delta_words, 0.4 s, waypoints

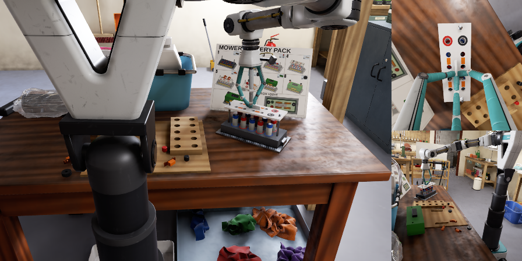R 201 465 1063, 6 100 -7, -91 3 -41, 0, tips 0 -9 198, 6 3 199, -4 1 198. Base. Camera 596, 0 47 88, 100 0 0

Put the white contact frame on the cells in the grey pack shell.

R left 1 down 26 open 13t501518493i481479487m509494496
